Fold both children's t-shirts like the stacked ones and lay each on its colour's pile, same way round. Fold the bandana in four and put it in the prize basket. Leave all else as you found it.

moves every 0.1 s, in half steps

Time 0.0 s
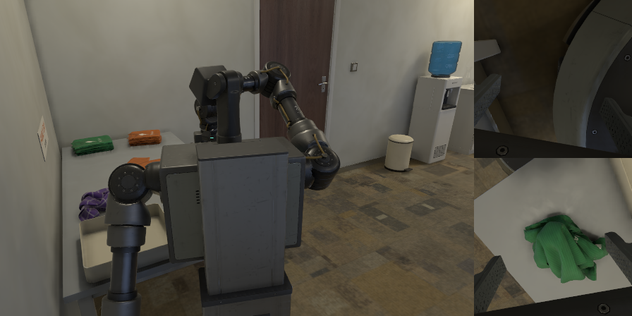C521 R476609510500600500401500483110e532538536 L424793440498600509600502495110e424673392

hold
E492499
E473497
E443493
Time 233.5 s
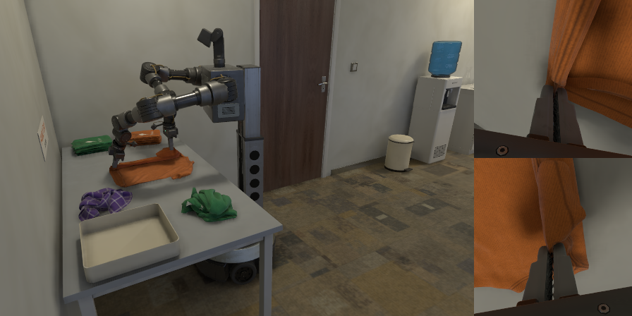C521 R404651679498600504453495588004e375547718 L332661647460589523540539417003e403574596

R520530468504500502500 L508510488516502504500
R518536470 L506512490516502504500
R514540476502500502500e516546470 L506514492516504504500
R510542482e512556480 L504516492516504506500
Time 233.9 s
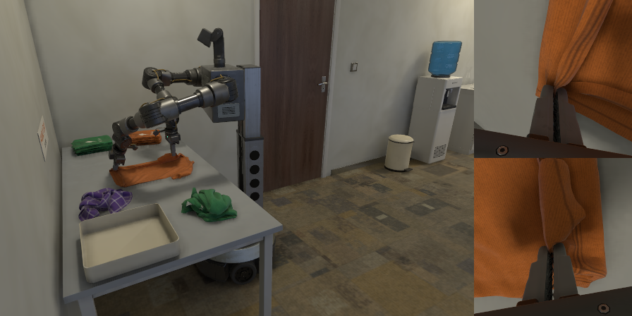C521 R407657674497600506453493588004e379554710 L333663645459585532538548421003e408579590

R506544488502500502500e508558486 L502516496518502506500
R506544492502500502500e508556488 L502518498516502504500
R502528496502500502500 L500508498
R502514500 L502504498504502502500
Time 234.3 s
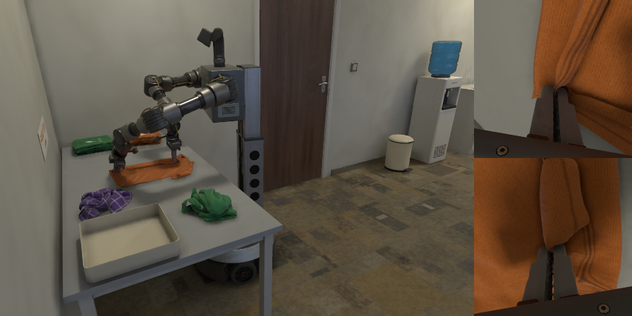C521 R408665672496600508453491588004e381564708 L333666644457580541535557425003e411583586

hold
L500500502
hold
hold
hold
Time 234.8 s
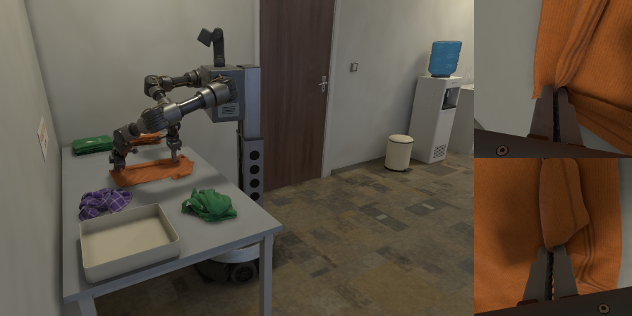C521 R408665672496600508453491588004e381564708 L333666644457580541534557425003e412583586

hold
hold
L500500500
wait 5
R504498508498500498500 L502496498
R510494512494500496522 L504494496500498500517
R512492506492500496500 L504490494
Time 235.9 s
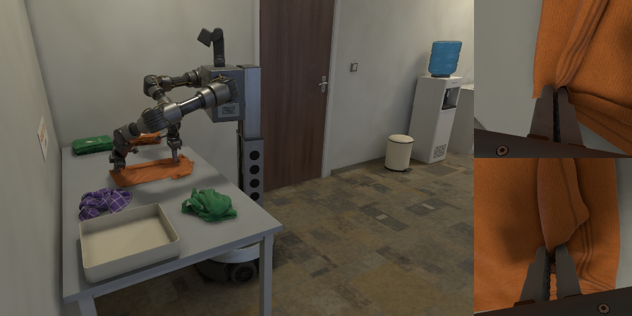C521 R409665673497600505453494588015e380564710 L334666644456580541535557426003e412583586

R512494492494500496500 L504490494
R510496482494500496500 L504490490
R508498476492500496500 L508496484
R508498470488500494500 L512496478
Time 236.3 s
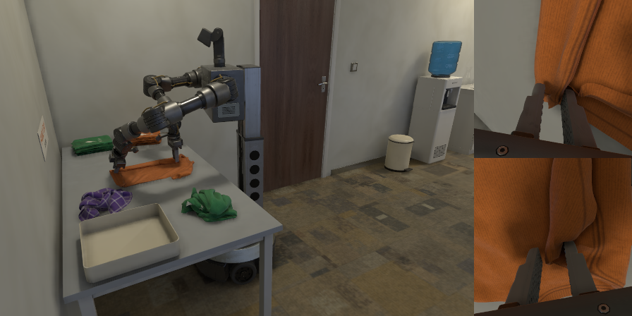C521 R411664670500600500453500588026e379564711 L335664641456580541535557426020e413582584

R512498462488500494500 L514496474
R516496456486500492500 L516492470
R518492456486500492500 L518490470
R510476472490500494500 L518478468496500498500
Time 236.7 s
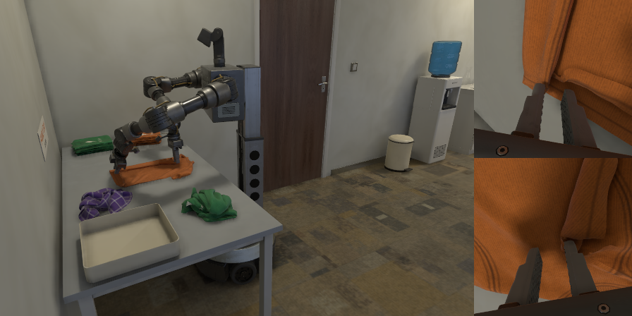C521 R414663662504600492453509588026e379566711 L337663636456580541535557426020e417581579

R504460488492500496500 L518464468492500496500
R500448498 L518454466490498494500
R496448504496500498500 L524454470490498492500
R472456516494500502500 L552460474490500490500e516452474
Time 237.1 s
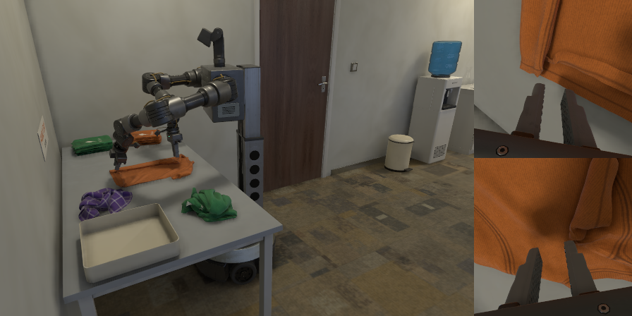C521 R413653661506599488453514587026e377561714 L342654629459584535538550423020e419574574

R440468528492500508500 L582468480488502486500e528452466
R424474538492500510500 L602476484488502484500e530456466
R420474542492502510500 L606474488490502482500
R422474540492502510500 L606476486490502482500
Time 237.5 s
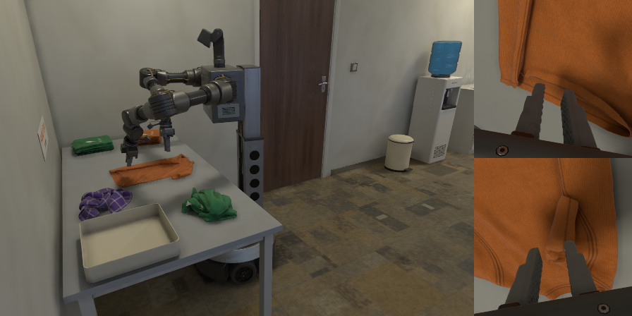C521 R399648669500598482453516587026e370555726 L362649626469591529542540419020e425565567

R420476540494502510500 L604474486490502482500
R422476538494500510500e478472568 L604476486490502482500
R420474538494500510500e480472570 L604474484490502482500
R422474540492500512500e482476574 L606476486490502480500
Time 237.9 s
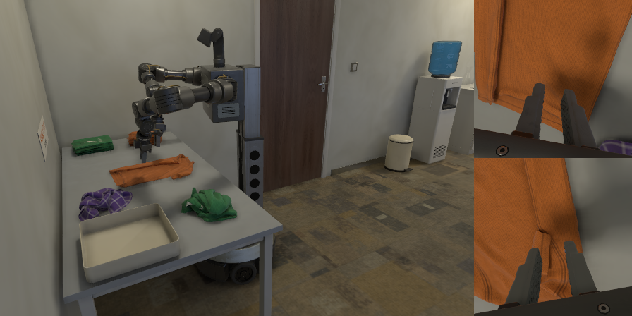C521 R383643676493597478452516586026e366550740 L382644622479595522545530416020e432558562

R422476542492502512500e486480572 L608476486490502480500
R422476540492502510500 L608474486490502480500
R424476536492502510500 L600474486490502482500
R450484524 L564484492492502488500
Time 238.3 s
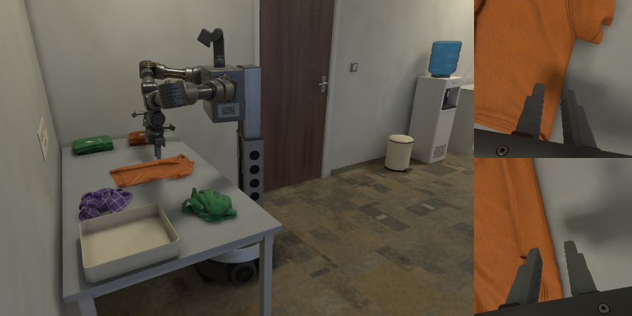C521 R369638684486595473452517586026e363547754 L402639619490598516547519414020e437553559

L530494498
R498498500
hold
hold
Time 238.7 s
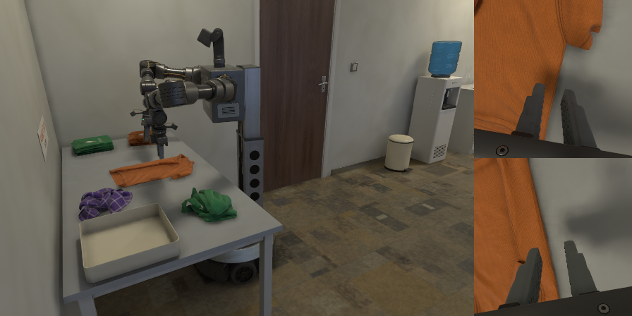C521 R367638684486595473452517586026e363546757 L403639619492599515547517413020e437552559

L500500500
hold
R502502502
R502502500
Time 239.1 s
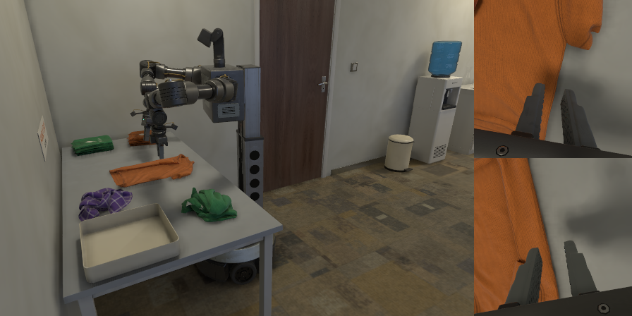C521 R368638684486595473452517586026e363546757 L403639619492599515547517413020e438552559

hold
hold
hold
R532524496510500494474
R564548490520500490500
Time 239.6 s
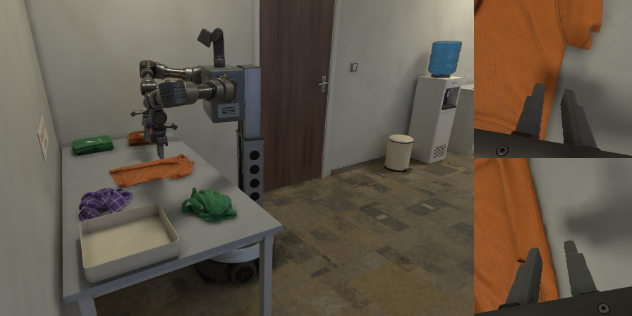C521 R368638684486595473452517586026e363547755 L403639619492599515547517413020e437552559

R584564484528500486500
R584564482528500486500
R584564486528500486500
R578562488526500488500
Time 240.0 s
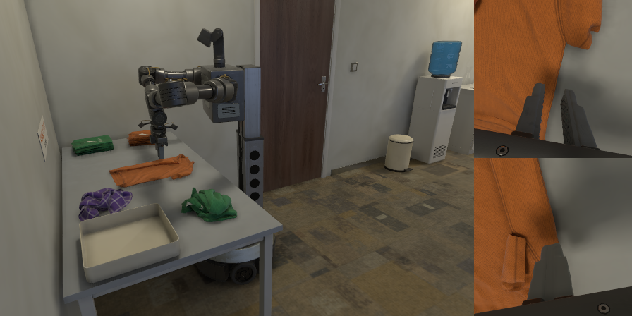C521 R386652681496600493453505588000e367554735 L403639619492599515547517413020e437552559

R556558490518500492500
R530554488
R512550490
R510546488e510530482
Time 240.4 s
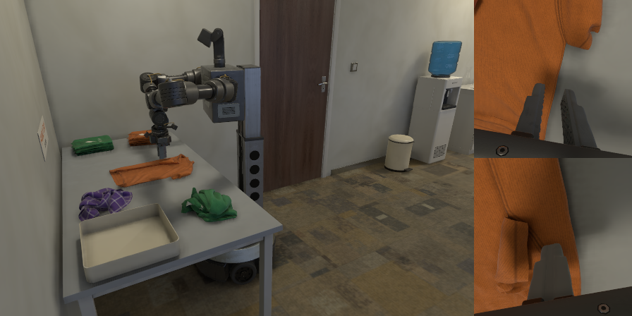C521 R394663678500600501453499588000e370563725 L403639619492599515547517413020e437552559

R514530480498500498500
R520512470496500498500
R522500466
R524498466496500500500
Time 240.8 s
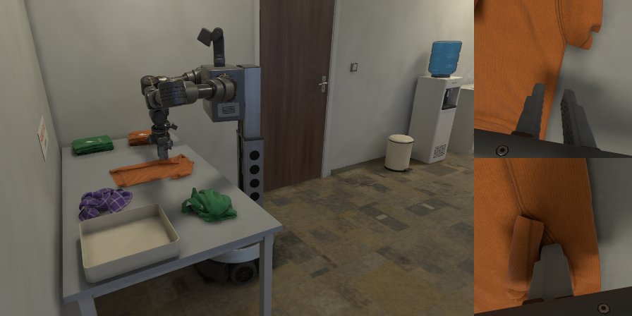C521 R397667674501600499453501588000e373566721 L403639619492599515547517413020e437552559

R522498466496500498500
R524498466
R522498468496500498500
R524496470496500498500
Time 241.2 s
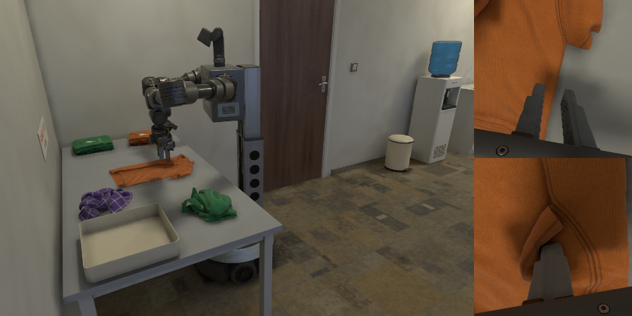C521 R401666667502600497453504588000e376567716 L403639619492599515547517413020e437552559

R524496470494500498500
R524496470
R524496470494500498500
R524494470494500496500
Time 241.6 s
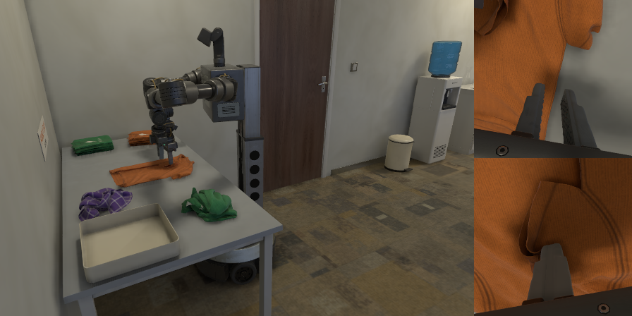C521 R405666662503600494453506588000e378568712 L403639619492599515547517413020e437552559

R526494466492500494500
R526490464490500494500
R516472476
R504450492
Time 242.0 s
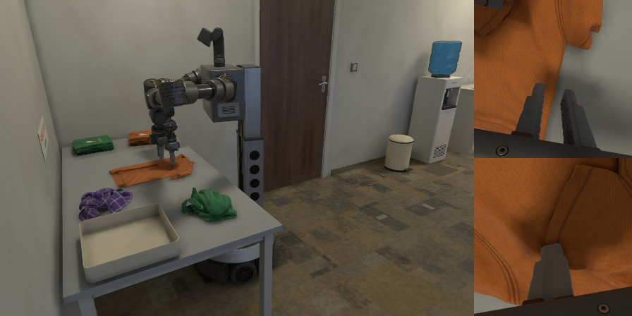C521 R410664655506599489454513588000e379568711 L403639619492599515547517413020e437552559

R496438504
R488438506498500500530
R460452506496500504500e484456524
R424466504494500508500e476462536
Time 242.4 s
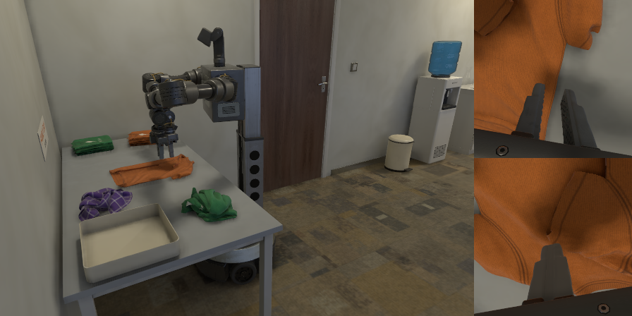C521 R407652655505599487454514587000e377560714 L403639619492599515547517413020e437552559

R404478506494500510500e476470540
R400478504492500510500
R400480506492500510500
R400478504492502510500
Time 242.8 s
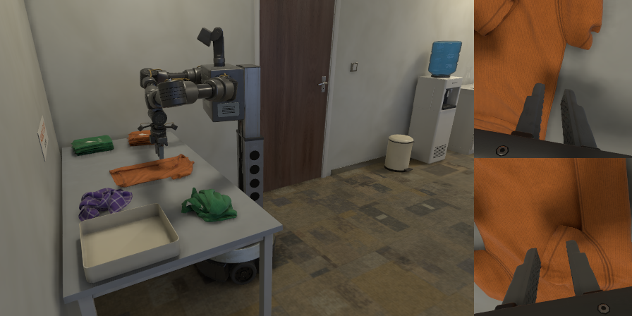C521 R389647656499598482452515587030e372555722 L403639619492599515547517413020e437552559

R400478504492502510500
R402480504492502510500
R402478506492500512500
R402478506492500512500
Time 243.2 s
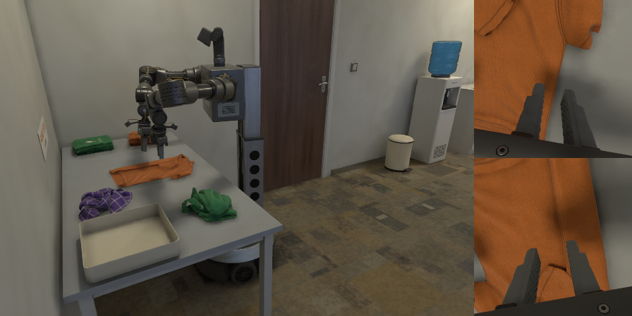C521 R369643657492597477452516586030e369552729 L403639619492599515547517413020e437551559

R402478506492502512500
R408480504494502510500
R438488502
R474494500498500502500
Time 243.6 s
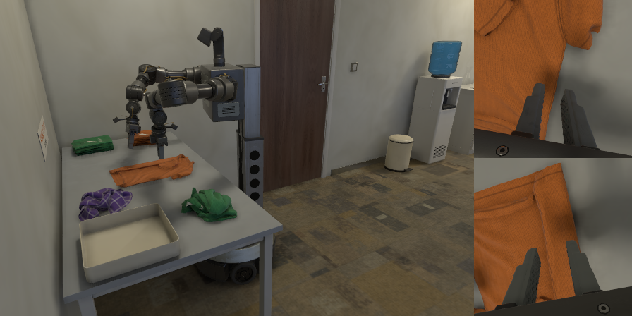C521 R352639658486595474452517586030e368551733 L403639619492599515547517413020e437551559

hold
hold
hold
B500500504
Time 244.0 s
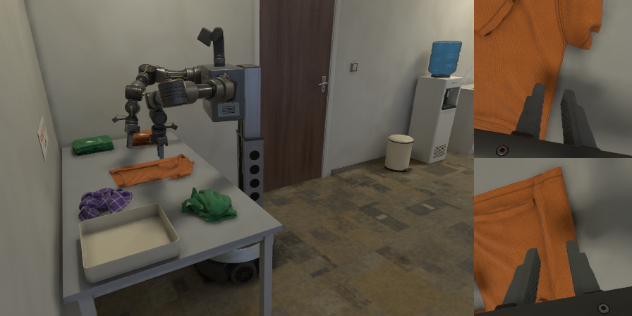C521 R351639658486595473452517586030e367551734 L403639619492599515547517413020e437551559

B500500515
B500500531
B500500547
R504500494 L504500496 B500500560
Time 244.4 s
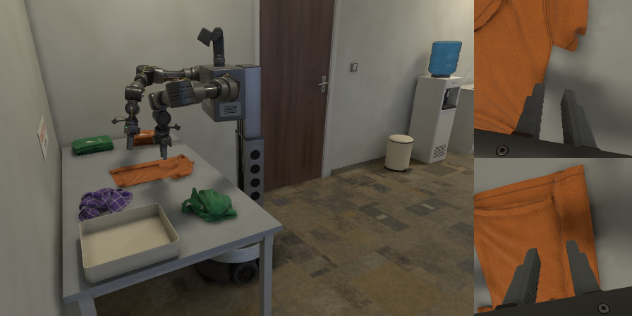C521 R355639648488595472446517582030e366551725 L410639613491599514553517417020e448551555

B500500569
B500500573
L502500500 B500500574
B500500572
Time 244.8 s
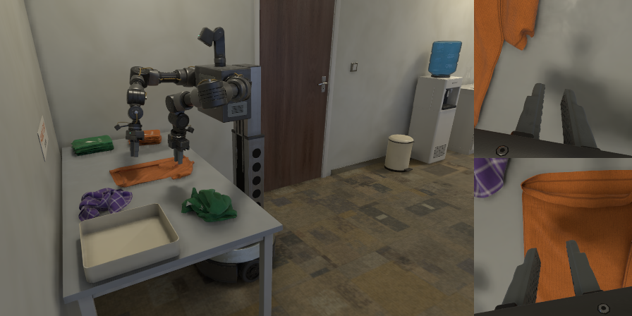C521 R368640625493595470432517571030e365551699 L428639600489599513567517428020e481551550

B500500563
B500500553
L497498501 B500500538
L497498503 B500500522
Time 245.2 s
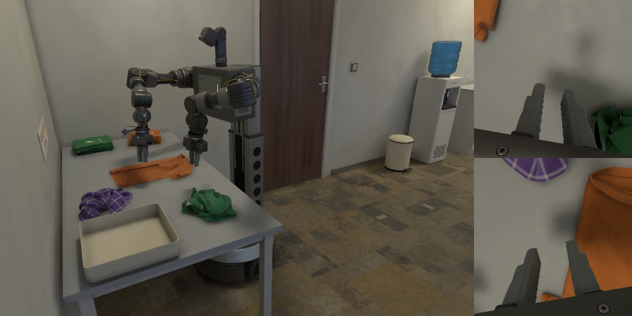C521 R384640605498595470420517558030e368551679 L448639591486599510578517440020e506552551

R496498505 L496498503500500500500
L496500505
R496500503 L496500503
hold
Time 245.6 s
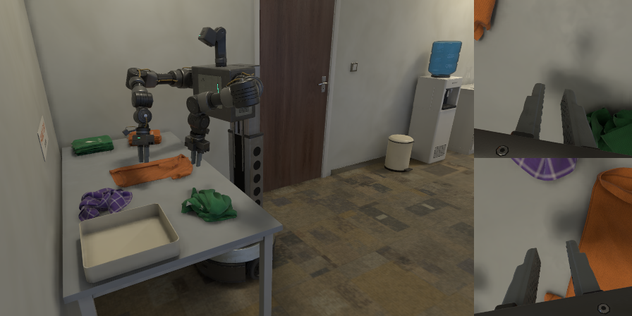C521 R386639603499595469419517556030e368551678 L450639591486599510580517442020e507552551

hold
hold
hold
hold
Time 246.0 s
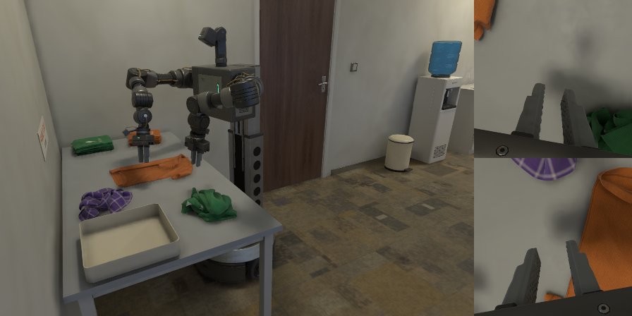C521 R386639603499595469419517556030e368551678 L450639591486599510580517442020e507552551

R479516498503510504500 L482516527496510498515
R459532493506520510500 L467534555495520497500
R444544491507528512500 L454546571494526495500
R439544493506528514500 L452544570494526495500
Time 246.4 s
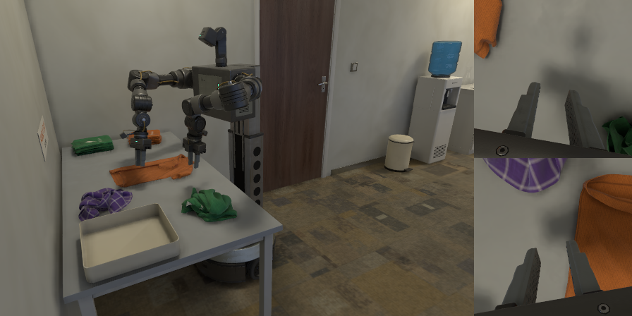C521 R380644602491596473425511565030e371554675 L445644599489599509573514434035e493555553

R444544492506528514500 L454544571495526496500
R445542493506526516500 L457544570495526497500e389528544
R446542492504526515500 L459544571495526496500
R444542492501528516500 L456544572495528496500
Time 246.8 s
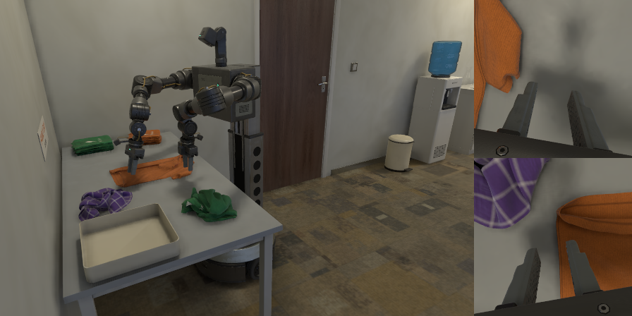C521 R369653600478595480438502578030e377561670 L436653613494600507561509421035e471560562

R444542492501528516500 L454542571495526496500
R446540492501526516500e548558475 L457540566495524496500
R465526494501516512500 L472526544496516498500
hold
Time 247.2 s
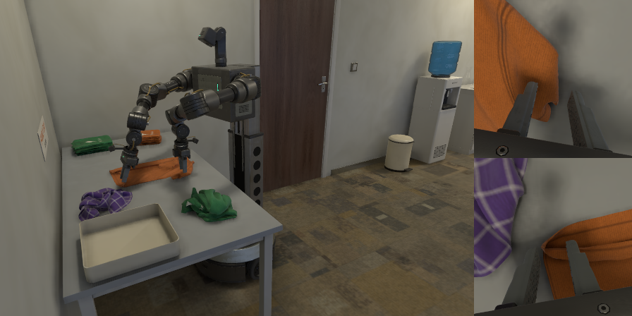C521 R359660599467593485451497587030e385571665 L429660624498600505549505413035e455567573

L499500502500502500500
hold
L500500500
hold
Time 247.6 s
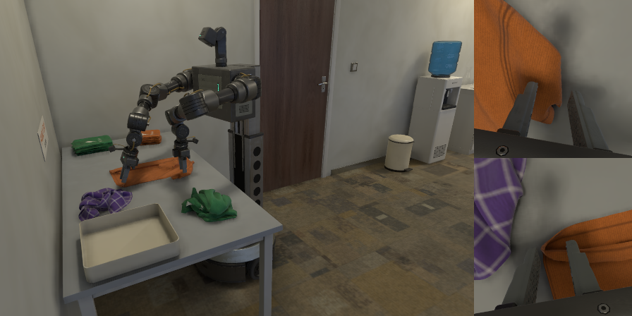C521 R359661599465593485452496587030e385571665 L428661625498600505547505412035e455567573

hold
R504524491 L506524505
R509544487502502501500 L513546509
R510542489 L512542508
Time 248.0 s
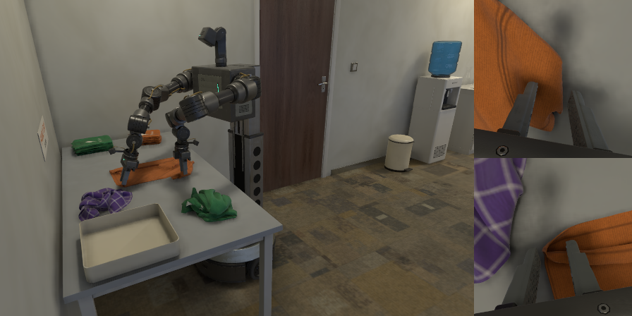C521 R359665598465593486452495588030e390575663 L429665627498600505547505412035e455571574

R504516493502500501500 L504518502
R498502499 L500502500
hold
hold
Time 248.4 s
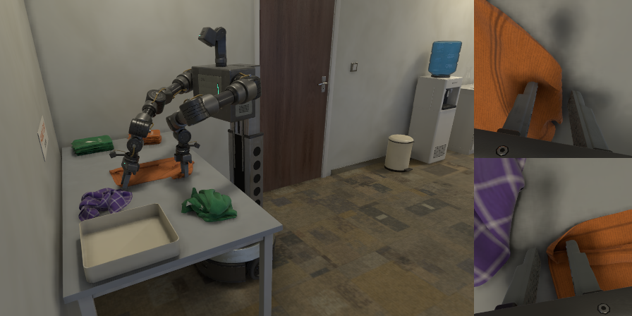C521 R360667597465593487452494588030e393578662 L430667627498600505547505412035e455573574

hold
hold
hold
hold
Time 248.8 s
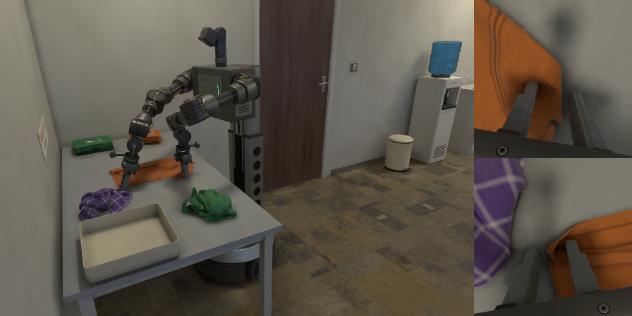C521 R360667597465593487452494588030e393578662 L430667627498600505547505412035e455572574

R498500499
R498504499 L500502500
R499506497 L500506500
R498506499
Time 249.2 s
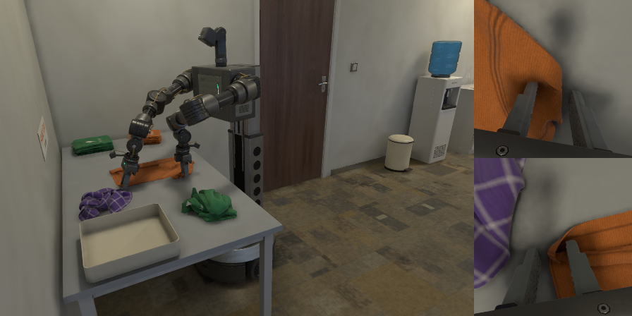C521 R359668597465593487452495588030e394579661 L430668627498600505547505412035e455573574

R498504499 L501506503
R497506501 L499506502
R498506499 L500508500
R498506499 L500506500
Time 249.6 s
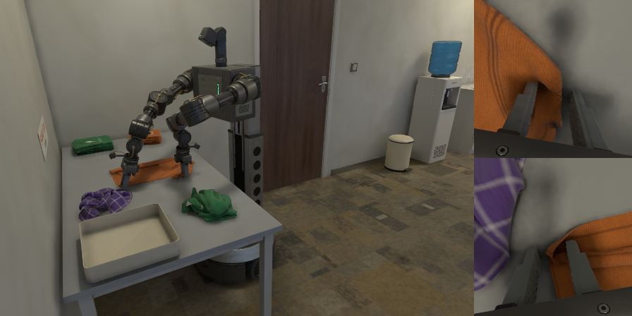C521 R359668597465593487452494588030e396580661 L430669627498600505547505412035e455574574

R497506501500500500496 L500506500500498500495
L499506502
R496506503500500500493 L498506504500500500493
R498506504 L498506504
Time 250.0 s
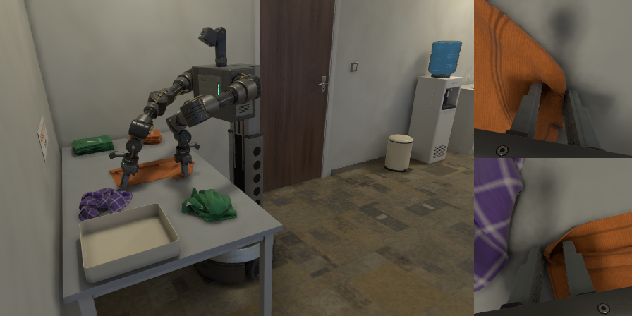C521 R359668597464593487452494588023e395580661 L430669627497600505547506412026e455574574

R498508504500500500496 L498506504500500500495
L497506505
R496508505501500498497 L498506504499500497496
L497506505
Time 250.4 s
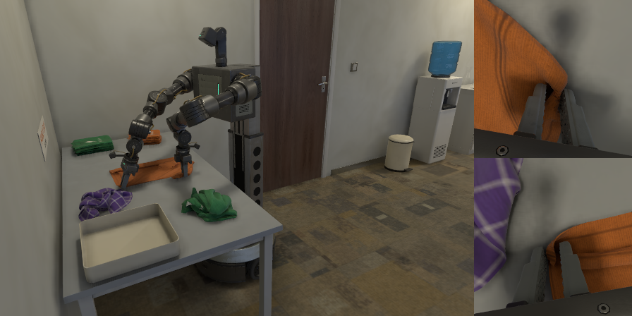C521 R358668598464592487452494588017e394580661 L429669628497600505547506412017e454574575

R497508505499500497496 L498506504500500500495
R497508505 L497506505500500500500
R496508505500500500494 L498506504500500500494
R496508505500500500494 L497506505501500498494
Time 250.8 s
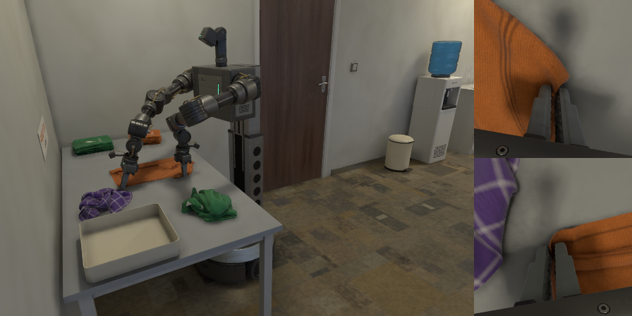C521 R358668598465593487452495588007e392579662 L429669629497600505547506412007e454574575

R498508504 L498506504
hold
hold
hold
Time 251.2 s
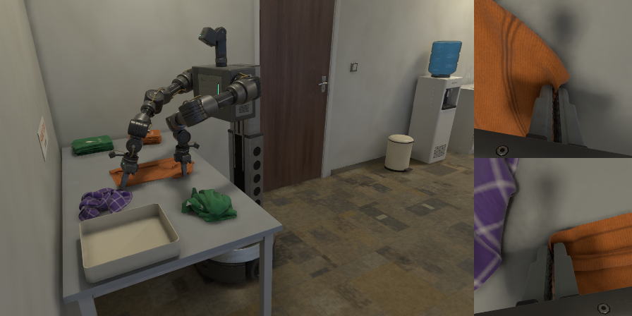C521 R358668599464592486452495588005e391578663 L429669629497600505548506412004e453574576

hold
L500504500
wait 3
R499504502503500499500 L499500502498500499500
R499502502 L499496502
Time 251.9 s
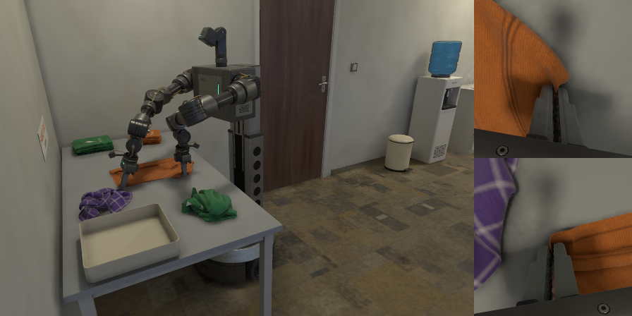C521 R358668599464593487452494588005e391578663 L429668629497600505548505412004e453574576

R498498504498500495500 L498482504499502497500
R497490505491498491500e441484529 L497468505499500497500
R494482508488498488500e427478540 L493460510496500498500
R493476510488496488495e428480543 L492458516496500498495
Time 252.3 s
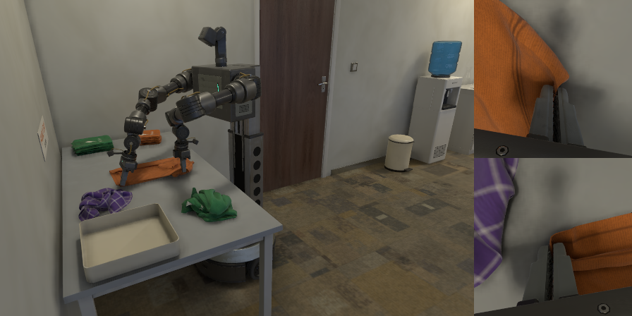C521 R357666600469594483451500587004e383576667 L428663630498600503547504412004e451570577

R492476512488496488500e432480543 L489458522496500498500e471452528
R494478513487498489500 L488460525496500498500e465442532
R492480516487498489500 L485464531496500498500
R490482520488498488500 L485468535497500496500
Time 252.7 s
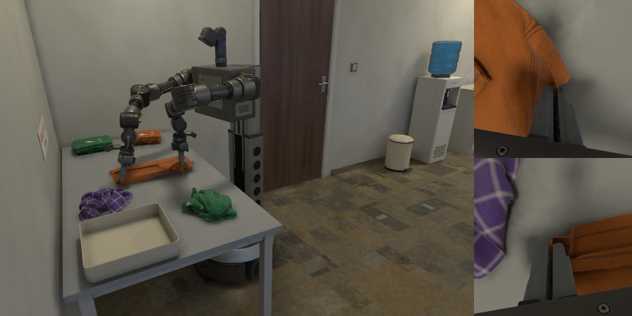C521 R356662602476594475450511586003e371572676 L426656635499600501547501412003e445560583

R487484522486496487500 L482470538
R489488523486496487500 L479476539496500498500e466474541
R486492524487496489500 L480482541496500498500e464466551
R486492524488498488500 L478486545e462458559
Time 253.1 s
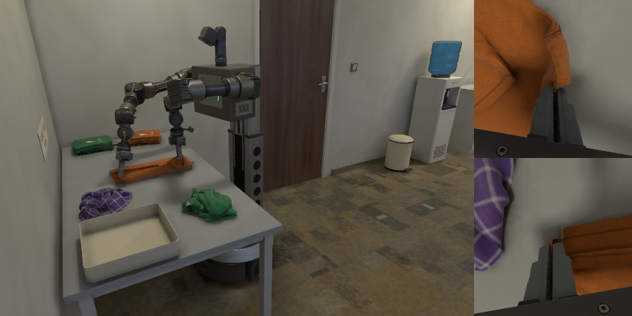C521 R353659607485593465449523583003e360571687 L422650644501600499547498412003e438555592

R487496527488498488500 L480492546496500498500
R486496524488496488500 L478496545
R488504525487496489500 L479504543496500498500
R487504522487496489500 L478508540
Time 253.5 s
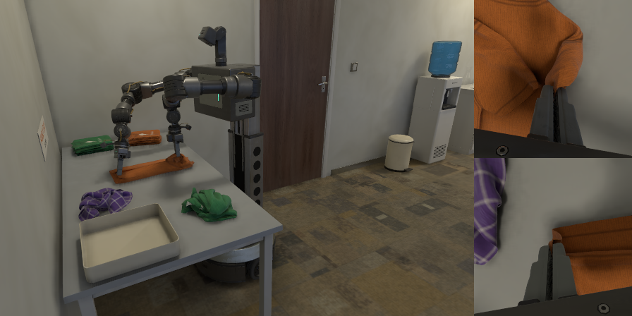C521 R351659611492591458450533580003e353572697 L418650651502600497547496412003e432552603

R489508522487498489500 L482514538496500498500
R489510522487498489500 L485520535
R491514518488498488500 L487526531496500498500
R490514515488496488500 L486528529
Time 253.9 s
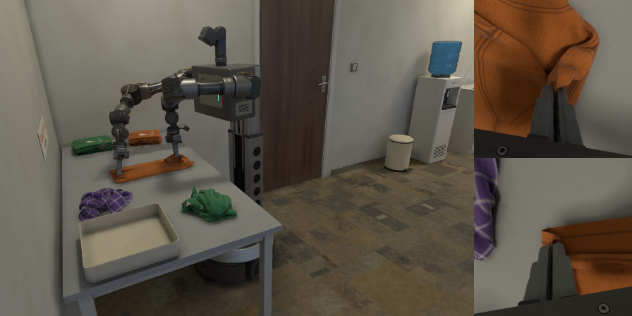C521 R349661616501587450452544576003e349576707 L414654659503600494547494412003e428555611

R492518512487496489500 L489532523496500498500
R493518510487498489500 L491536518
R496520507487498489500 L494540513496500498500e492538525
R497518505487498489500 L496538507e494538517
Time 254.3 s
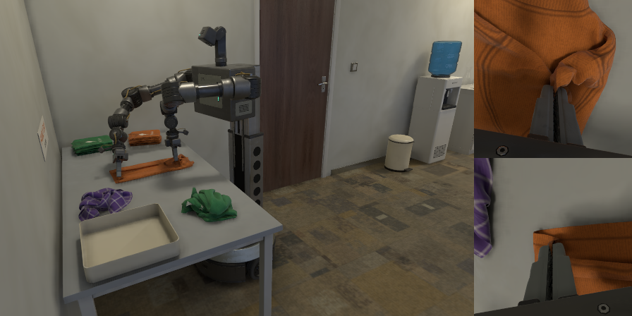C521 R347665618508582443454553571003e347581713 L412661663504600493547491412003e426561617

R500514504 L498526504e497526510
R499506502 L500510500
R501498498498500499500
hold
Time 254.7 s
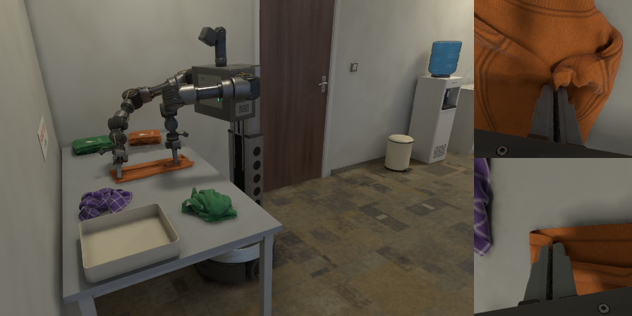C521 R347666618510580441455556569003e347583715 L412664663504600492547491412003e426564618

R500500500
hold
hold
hold
R500498500499500502500 L494498513504500502500
